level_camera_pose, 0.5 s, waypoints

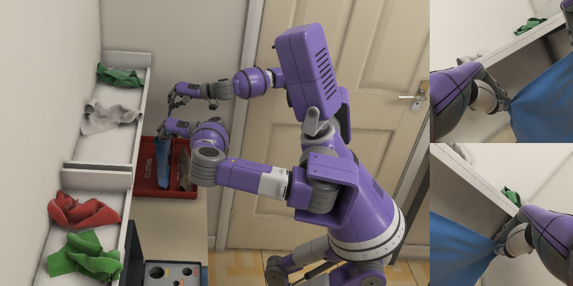R -66 1040 1640, -51 84 19, -83 -54 16, 0, tips 15 39 125, 23 49 125, 8 49 126, -10 43 56. L -85 1060 1451, -50 84 23, 83 54 -15, 0, tips 15 -41 125, 25 -49 125, 7 -46 125, -10 -43 56. Base. Camera 1305, 6 59 80, 100 -9 0
R484760660449584519417446516000t500500500i500500500m500500500r500500500 L479765613450584523583554485000t500500500i500500500m500500500r500500500 B500500500

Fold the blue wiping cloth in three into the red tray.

R478764660448583519418445516000t502521492i497491496m497491496r500499501 L475769612449583523582555485000t502480492i496510496m498507496
